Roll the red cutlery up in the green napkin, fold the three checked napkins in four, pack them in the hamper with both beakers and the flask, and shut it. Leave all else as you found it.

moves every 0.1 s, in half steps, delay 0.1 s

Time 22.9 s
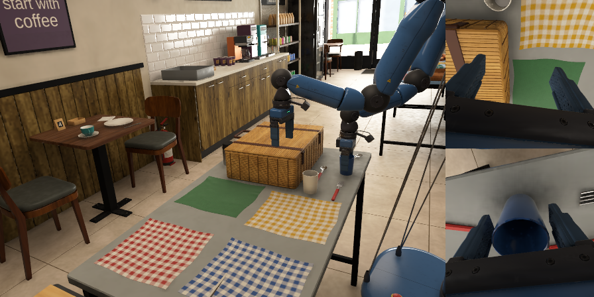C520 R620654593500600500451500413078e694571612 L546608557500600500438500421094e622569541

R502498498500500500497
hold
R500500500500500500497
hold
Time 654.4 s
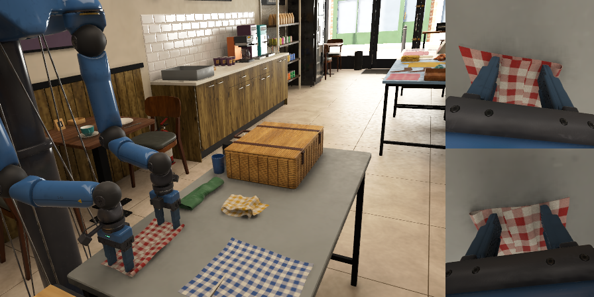C520 R412661458499600499412499547058e335595477 L439661510500600500588500453057e383596567

R491504506500500502509 L491504504500500502509
R491502506 L489502506
R491502504500500500509 L489504506500500502510
R489502504 L489504506
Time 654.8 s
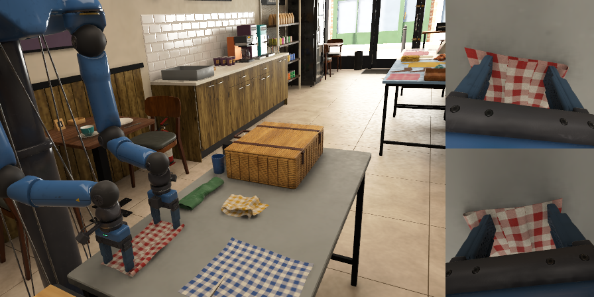C520 R409661460499600499412500547083e332596477 L437661511500600499588500453082e381596569

R489502506502500502509 L491504506502500500509
R491502506 L489504506
R491504504500500500500 L491504504
L493504505
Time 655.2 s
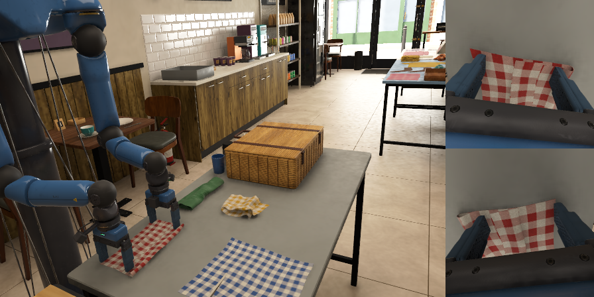C520 R408661461499600499412500547094e331596478 L435661512500600500588500453094e380596570

R493502503 L493504505
hold
hold
hold
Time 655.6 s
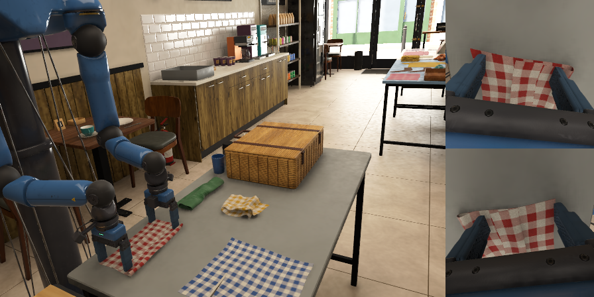C520 R407661461500600499412500547094e329596478 L434661512500600500588500453094e380596570

R500492500 L498492502
R500482500500500502497 L498482502500500502497
R504472501 L501474496
R507470504502500500481 L502472492500500500482
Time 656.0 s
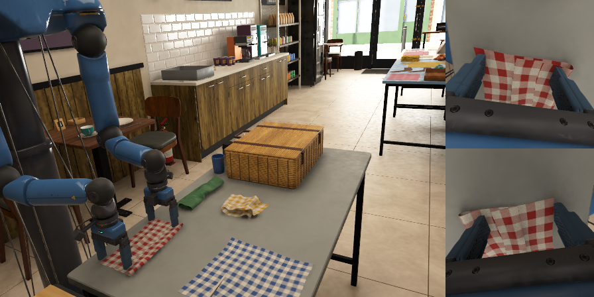C520 R407659461499600498412500547094e329596478 L434659512500600500588500453094e379596571

R517472506502500498500 L506472483498500500500
R529476506502500498481 L509476475498500502466
R535480509504500499500 L513478468498500502500
R537480510505500497480 L515478466496500501478
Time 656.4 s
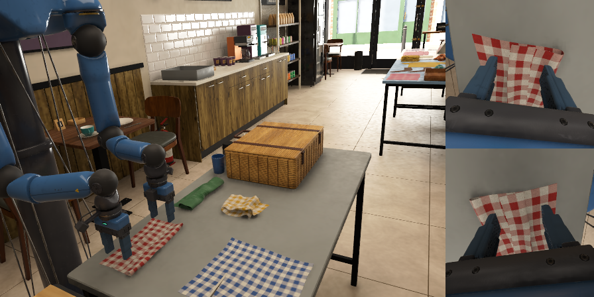C520 R411653462500600500412500547058e332596477 L435653508499600498588500453058e381596569

R537480510505500497500 L515480466496500501500
R537480510505500497479 L513480466495500503480
R534480511505500497500 L511480466
R534482511505500497487 L511480468496500501487
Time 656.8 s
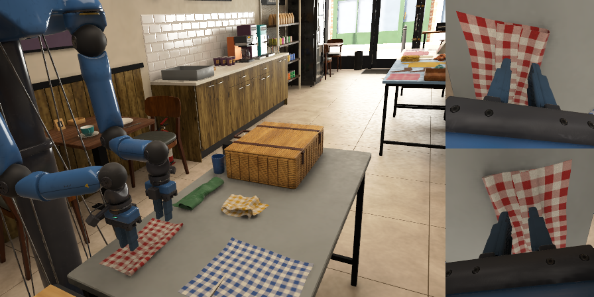C520 R420649465502600504412500547023e339595476 L438649500498600495588500453024e386595563

R529484508 L510484473
R522488505502500498500 L508488481
R511494504 L504492489
hold
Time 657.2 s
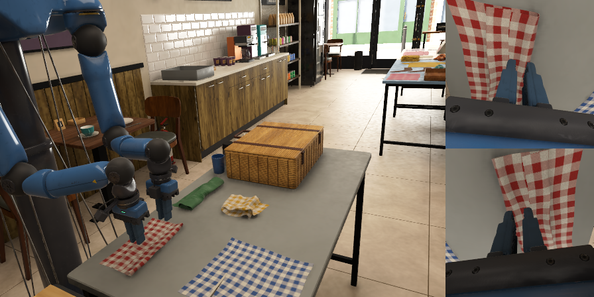C520 R426646466503600506412500547014e345594476 L441645495497600493588499453014e390594559

hold
hold
hold
R500528500500500500497 L496528501500498500497
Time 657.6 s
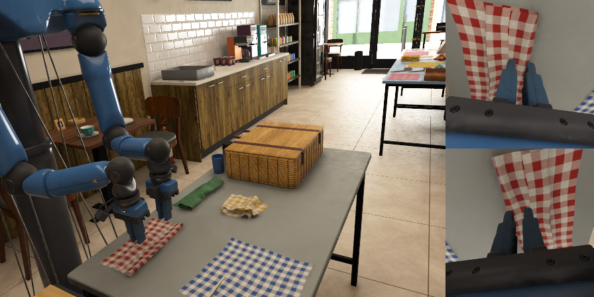C520 R425646466503600506412500547014e345594476 L441645495497600493588499453014e390594559

R498554500 L493556503500496500500
R498556500 L493558503
R500546500 L498546502
R500534500 L500534502498500500500
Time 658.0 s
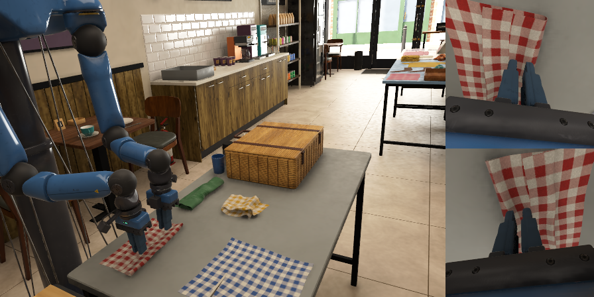C520 R425656466503600506412500547011e344594476 L439656495497600494589499454011e389594559

R500524500 L500524500
R500516500 L500516500
R500508500 L500510500
R500504500
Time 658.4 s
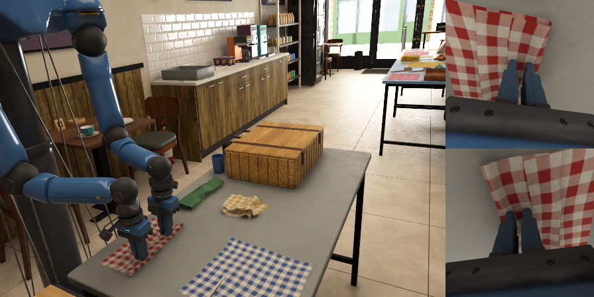C520 R425661466503600506412500547011e345594476 L440661495497600493589499454011e389594560

R500504500500500500504 L500502500500500500504
R498502502 L498502500
R496502501500500500508 L496502501500500500508
R496502501
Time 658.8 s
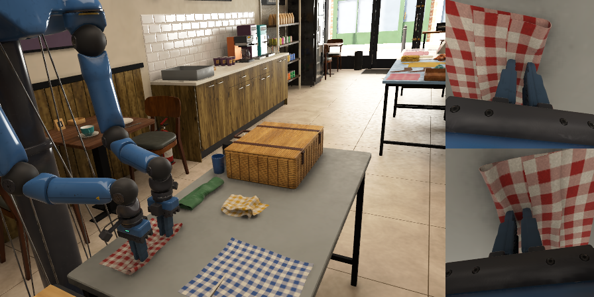C520 R425661466503600506412500547016e345594476 L439661495498600493589499454019e389594559

R495502503500500500503 L497502503500500500503
R495502503 L495502503
R495502503500500500504 L495502503500500500504
R495502503 L495502503
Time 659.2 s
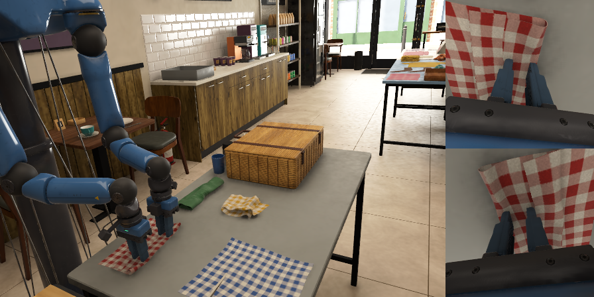C520 R425661467504600506412501547026e344594476 L439661496498600493589499454026e388594560

R496502501500500500504 L495502503500500500504
R496502501 L495502503
R495502503500500500503 L496502501500500502503
R495502503 L496502501
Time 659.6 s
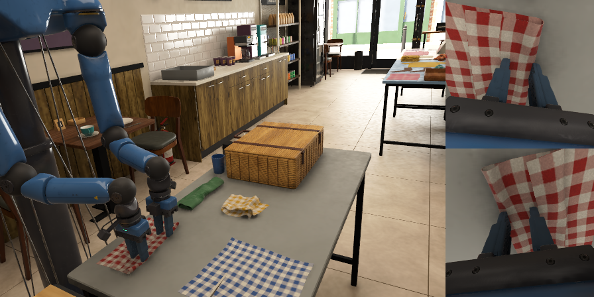C520 R424661467504600506412501547033e343594476 L438661496498600493589499454033e388595561

R496502501502500500504 L498502502500500500504
R496502501 L495502503
R494502501500500500504 L495502503500500500504
R493502503 L495502503
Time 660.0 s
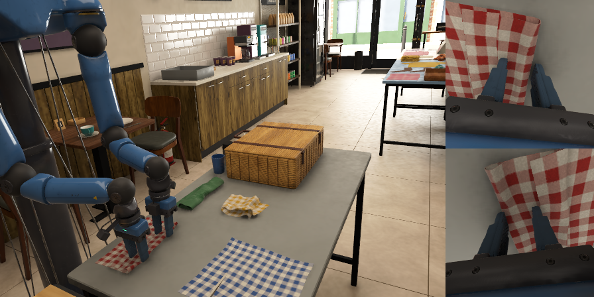C520 R423661468504600506412500547040e342594476 L437661496497600493589499454040e387595561

hold
L498502502
L498502502
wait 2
R498492502 L500494502
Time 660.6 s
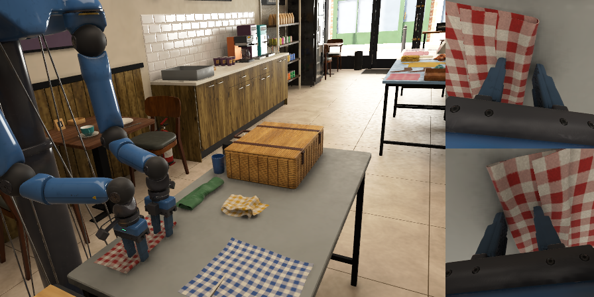C520 R423661468504600506412500547040e342594476 L437661497497600493589499454040e387595562

R498482500500500500492 L500484502500500500493
R497478493 L502480502502498498500
R496480489498498502480 L503480507502498498478
R497486485495496503500 L504484511504498499500
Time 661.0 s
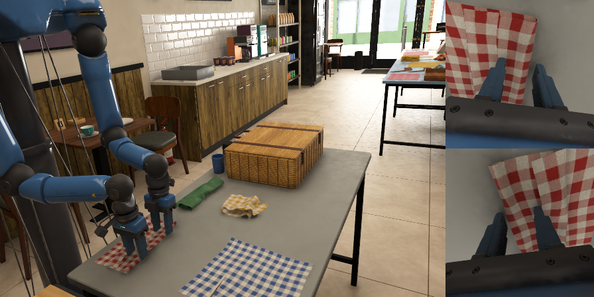C520 R422658467503600506412500547040e341595476 L437658497498600494589499455037e386595562

R498492481495494503469 L507490516505496497478
R496496479495494503500 L511496517505494497500
R496498479495494503483 L509500516507494497495
R495506483496496501500 L506506511
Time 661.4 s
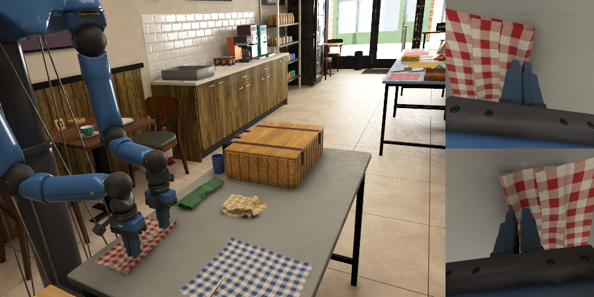C520 R421656463501600503410500544009e342594476 L438656500499600496590499457005e386595563

R497512487496498501500 L503514507502498498500
R497516493 L502518502
R498518498 L500518500
R498520500 L500516500
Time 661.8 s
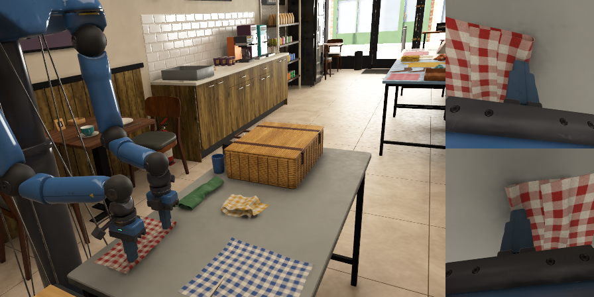C520 R421658461500600500409500542000e342594476 L439659502500600499591499459000e386595563

R500516500 L500514500
R500508500 L500508500
hold
R500502500500498500500
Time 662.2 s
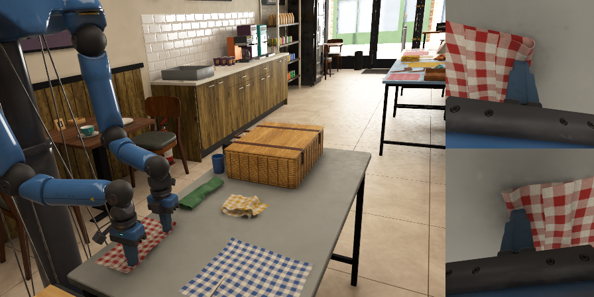C520 R421661460500600500409500542000e342594475 L439661502501600499591499459000e386595562

hold
hold
R493502505500502500500 L491504504
R483502511 L484504509500502500500
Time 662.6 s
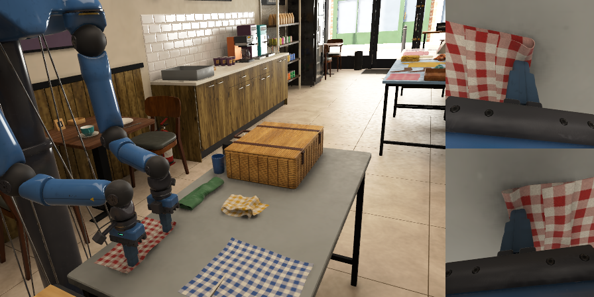C520 R421661460500600500409500541000e342594475 L439661502501600499591499459000e386595562

R477502513 L479504512
R475502513500502500500 L477504513500502500500
R475502513 L477504513
R475502513500502500500 L479504512502502502500
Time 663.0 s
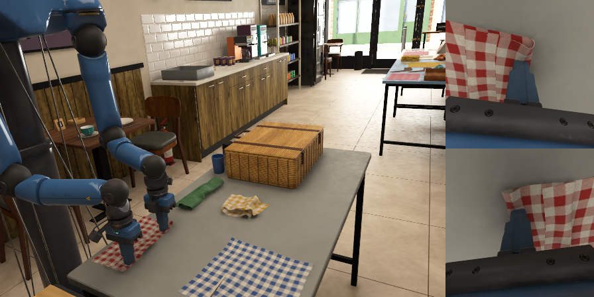C520 R416661463501600500409501542000e338595477 L435661504501600499591498458000e383595565

R475502513 L479504514502504502500
R477502513500502502500 L477504513
R477502513 L477504513500502500500
R475502513502502500500 L477504513
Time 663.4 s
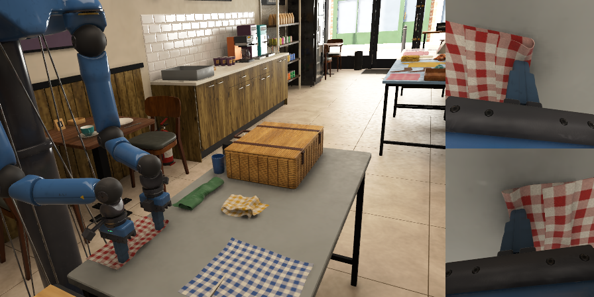C520 R411661466500600499410501544000e332596478 L431661506501600499590499456000e381596569

R475502513 L477504513
R475502513500502500500 L477504513500502502500
R477502513 L477504513
R477502513500502500500 L477504513502502500500
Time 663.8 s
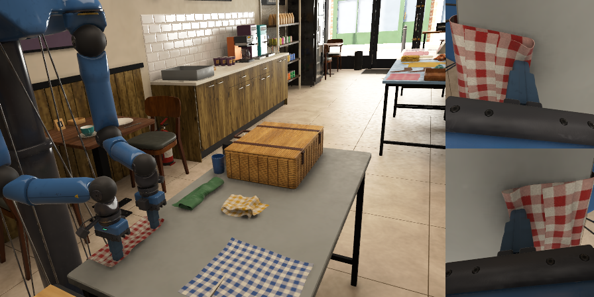C520 R406661468501600500411501545000e327596479 L427661509501600499590499456000e377596573

R475502513 L479504514502504500500
R475502513500502502500 L479504514
R475504513 L477504513
R475504513502502500500 L477504513500502500500
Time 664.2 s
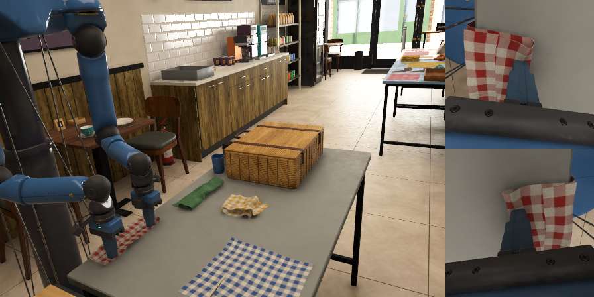C520 R401661471500600499411501546000e322596479 L422661511501600499589499454000e375596576

R475502513 L477504513
R474502515500502500500 L477504513500502502500
R477504513500502500500 L479504514
R477504513500502502500 L479504514500502500500
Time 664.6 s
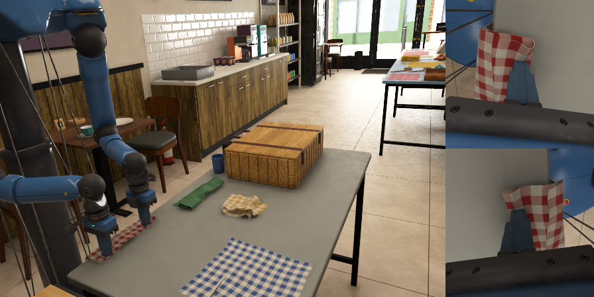C520 R395661474501600500412501547000e315595479 L417661514501600499588499453000e372596581

R477504512500502502500 L479504512
R479504510500502500500 L481504510502502500500
R486504507
L495504503
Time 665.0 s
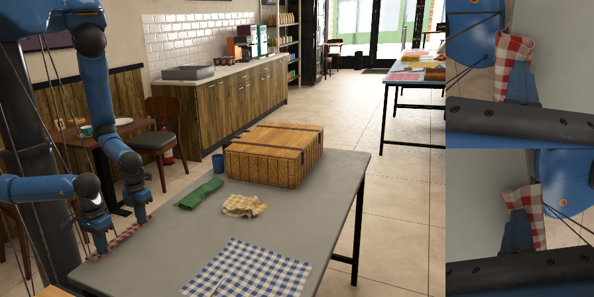C520 R392661476501600499413501549000e312595479 L414661516501600499587499452000e370595584

hold
hold
hold
hold
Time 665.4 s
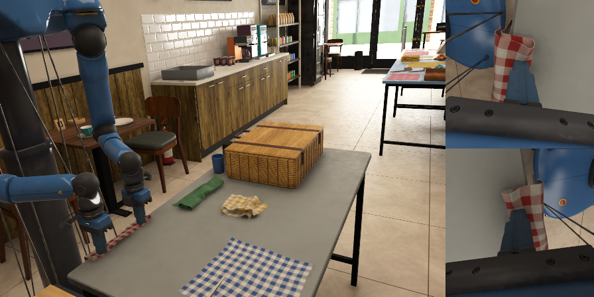C520 R391661477501600499413501549000e311595479 L413661516501600499587499451000e370595584

hold
hold
hold
hold
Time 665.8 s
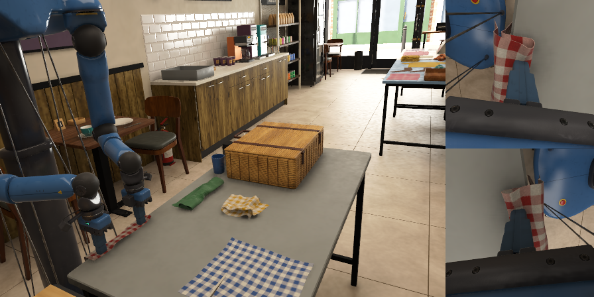C520 R391661477501600499413501549000e311595479 L413661516501600499587499451000e370595584

hold
hold
hold
hold
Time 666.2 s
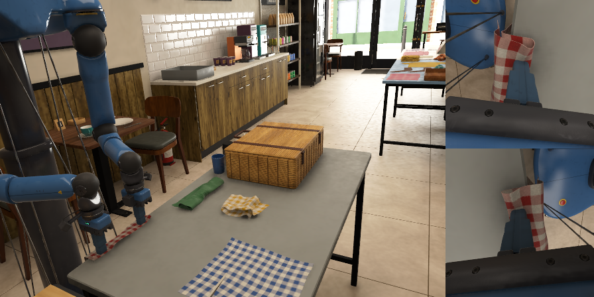C520 R391661477501600499413501549000e311595479 L413661516501600499587499451000e370595584

hold
hold
hold
hold
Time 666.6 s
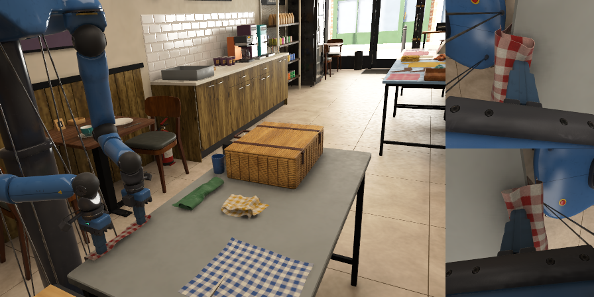C520 R391661477501600499413501549000e311595479 L413661516501600499587499451000e370595584

hold
hold
hold
hold
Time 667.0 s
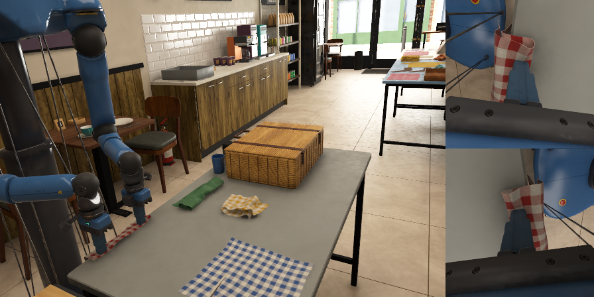C520 R391661477501600499413501549000e311595479 L413661516501600499587499451000e370595584

hold
hold
R509504494 L509504498
R521504488502498502500 L518504492500498502500
R530504486500496500500 L525504487
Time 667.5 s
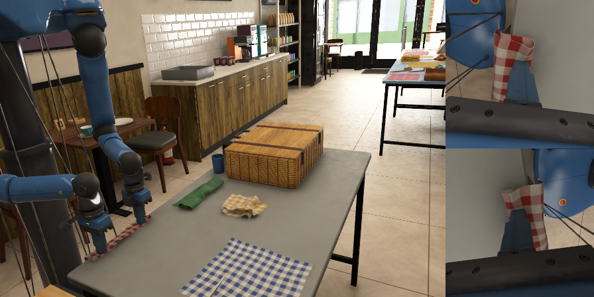C520 R392661476500600500413501549000e314595479 L414661516501600499588499452000e371595582

R534504483500496500500 L528504485500496500500
R535504481 L528504485
R534504483500498500500 L530504486500496500500
R532502482500496500500 L527504487500496500500
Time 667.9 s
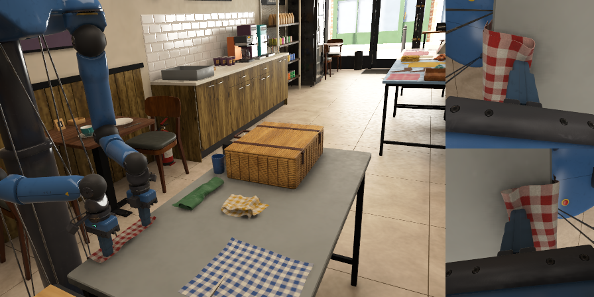C520 R398661473500600500412500547000e319596479 L419661513500600499589499454000e373596579

R532502482500496500500 L527504487500496500500
R536504483500494500500 L527504489500496500500
R538502484498492500500 L527504489500494500500
R538502484498492500500 L527504489500492500500
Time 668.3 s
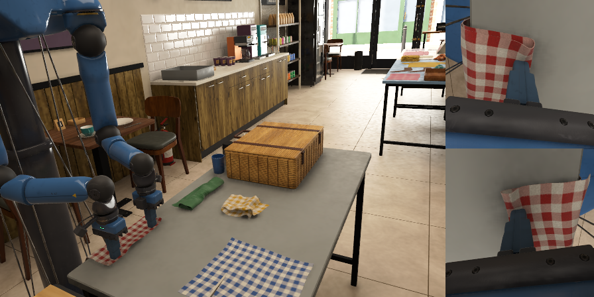C520 R406661469500600500410500543000e328596478 L426661510500600499590499457000e377596573

R538502486500492498500 L524504491500490500500
R538502486500490498500 L522504492500490500500
R540502486500488500500 L522504494500488500500
R542502486500486500500 L522504494500486500500
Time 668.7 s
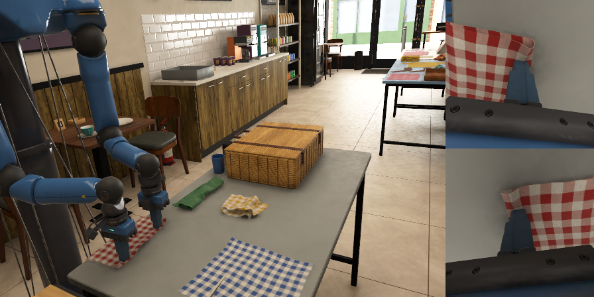C520 R413661466501600500407501537000e334596477 L430661508500600499593500463000e380596570

R541502488500486500500 L521504496500486500500
R541502488500486500500 L521504496500486500500
R543502489500486500500 L519504496500484500500
R543502489500484500500 L517504495500484500500
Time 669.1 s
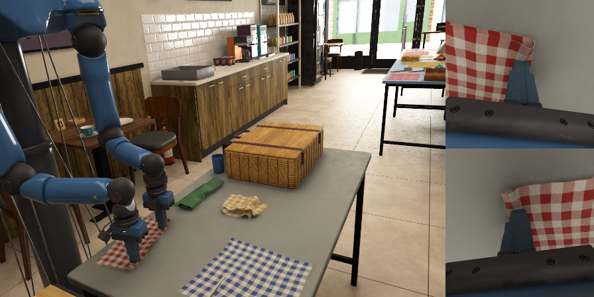C520 R422661464500600500404500527000e344594476 L435661507500600499596500473000e382596567

R543502491500484500500 L517504497500484500500
R542502493500484500500 L517504497500484500500
R544502493500482500500 L517504497500482500500
R544502495500482498500 L517504497500482500500
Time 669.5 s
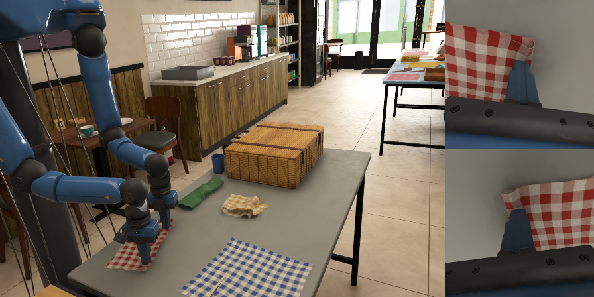C520 R431661461500600500401500515000e354591474 L438661506500600499599500485000e384595565

R542502497500484498500 L515504499500482500500
R542502497498482500500 L513504499500482500500
R542502497498482500500 L513504499500482500500
R541502498500482500500 L513504499500482500500
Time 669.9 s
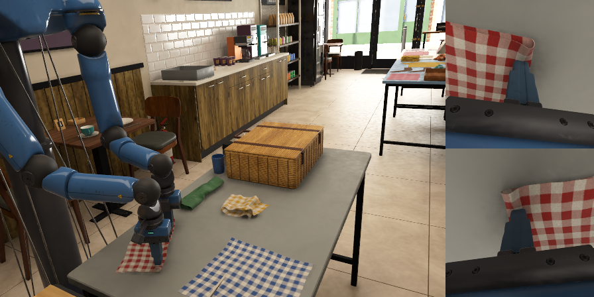C520 R441661460500600500400500502000e363587473 L441661506500600499600500498000e386595564

R541502498500482500500 L513504499500482500500
R539502500500484500500 L513504497500484500500
R533502499500486498500 L511502498500486500500
R518502500 L506502499500490500500
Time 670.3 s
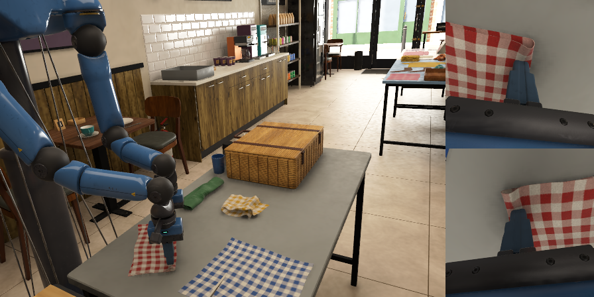C520 R449661460500600500401500488000e373582472 L444661505500600499599500511000e388595562

R506502499500498500500
R500502500
hold
R500500500
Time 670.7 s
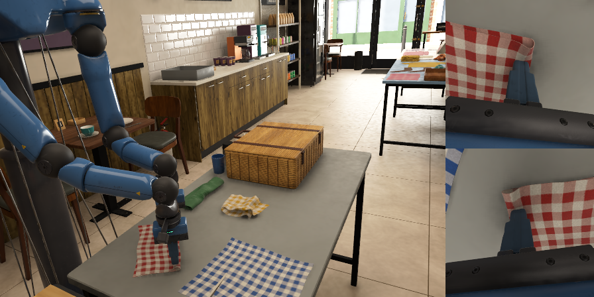C520 R452661460500600500401500484000e376580471 L445661505500600499599500516000e388595562

R500490500 L500492500
R498480500 L500480500
R496472501500504500500 L500470500500504500500
R494466501502508500510 L500468500498508500510
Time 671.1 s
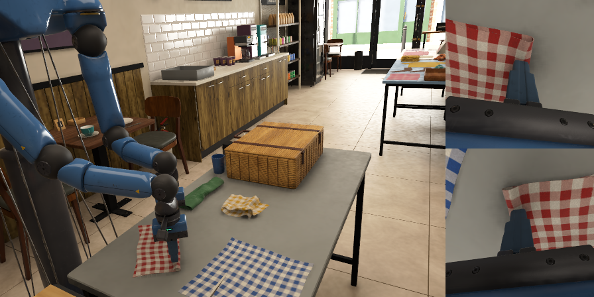C520 R452659460500600500401500485000e375581472 L445659505500600499599500515000e388595562

R485470501502518498508 L501472496498516502508
R477478501504526499513 L502476492496526501513
R475484503504530499500 L504482491496532501500
R475486503504532499509 L504486491496532501509
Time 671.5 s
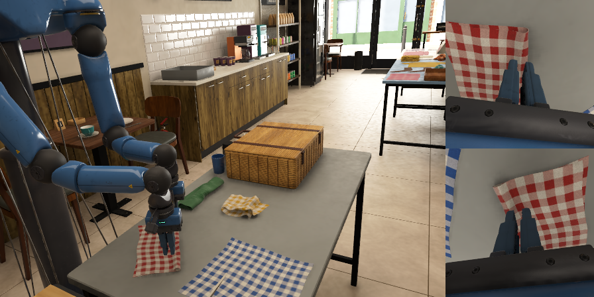C520 R448652460501600502400501500009e370584472 L445653504500600497600500500010e388595562

R475488503504532499500 L504488491496530501500
R475488503504530499506 L504488491496532501505
R473490502506530499500 L504488491496532501500
R473490502506532499505 L502488490496530501506
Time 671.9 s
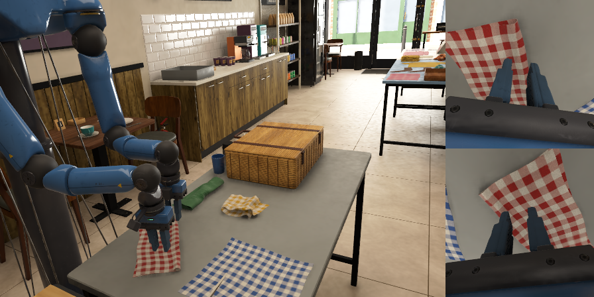C520 R442650461503600505403502524025e363587472 L446650502497600494597501475024e390594561

R474488505504532499500 L502488490496530501500
R476490505504532499506 L504490491496532499505
R476492507504532499500 L502490490496532501500
R478492510504530499505 L501490488496532501506
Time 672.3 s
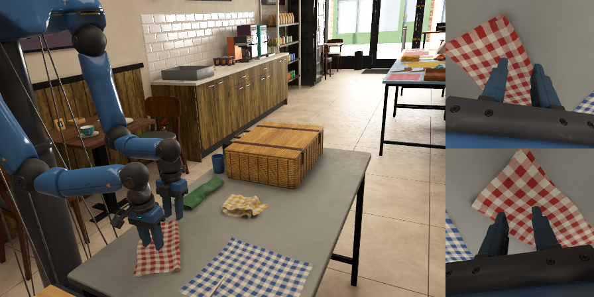C520 R437647462506600508412502548036e356590473 L447648500495600491588500453035e391594560

R477492512504530499500 L503492484496532501500
R479494512502532498505 L501494484498532502504
R481494514502532498500 L501494484498530502500
R480496518502532498504 L502494482498530502505
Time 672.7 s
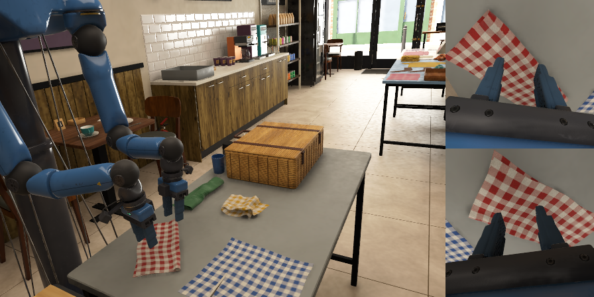C520 R432646465509599508426501568046e349593474 L447646496492599490574500432045e394593557

R479498520502532498500 L502496480498532502500
R481498521503530497505 L500496480498532502504
R481498523503530497500 L500498480499532504500
R483498523502532498504 L501498478499532504505
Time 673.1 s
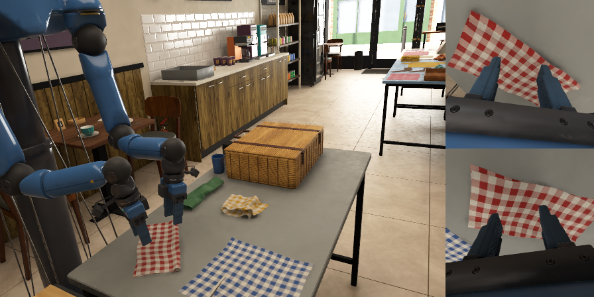C520 R428645469513599507445501583055e342594476 L447645492488599491555500417054e397592553

R483500523502532498500 L501500476498530502500
R482502525503530497505 L501500476498530502504
R482500525501530496500 L501498478498532502500
R483498523500530498500 L501498478498530502503
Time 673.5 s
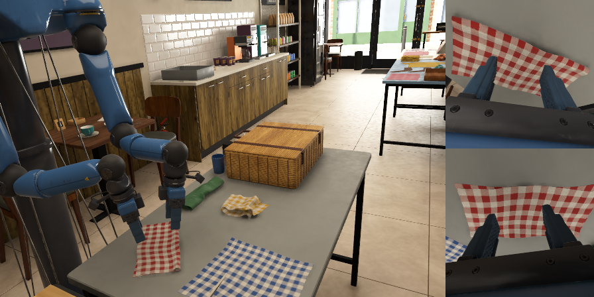C520 R424645475517598505466501594064e335595478 L448645486484599494533499406063e401589548

R485500521502528498500 L500498482500526502500
R488500516502520498500 L501500486500520502500
R494500509500510498500 L502500492500512502500
R498500502500504500503 L500500498
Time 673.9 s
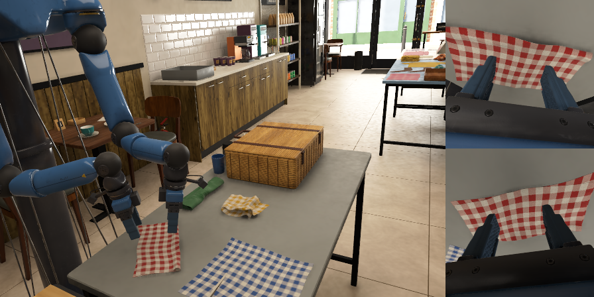C520 R421645479519598503485500599064e330596479 L448645483481598496515499401066e405587543

R500500500
hold
hold
hold
